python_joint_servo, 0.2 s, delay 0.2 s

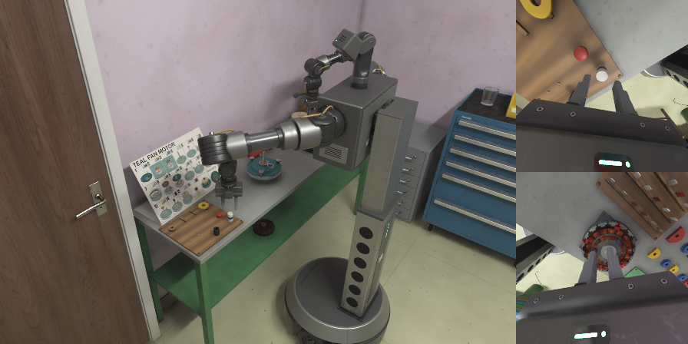R joints 107 53 -120 117 -71 2 -75, 448 -367 185, 0 1 -100, 73 -68 -1, 19. L joints 92 59 -124 118 -60 -14 -87, 392 395 74, 0 0 -100, -80 -60 0, 41. Torso joints 810. Base. Camera -487 1381 1121, 50 -67 -55, -80 -59 0
right.servo_j([1.868, 0.922, -2.095, 2.045, -1.234, 0.036, -1.308])
right.gripper.move(0.019)
left.servo_j([1.605, 1.021, -2.163, 2.060, -1.055, -0.239, -1.521])
left.gripper.move(0.041)
torso.move(0.810)
base.move(0.000, 0.000, 0.000)

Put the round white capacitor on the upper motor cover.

right.servo_j([1.868, 0.921, -2.095, 2.044, -1.234, 0.036, -1.308])
left.servo_j([1.584, 1.015, -2.164, 2.045, -1.039, -0.250, -1.535])
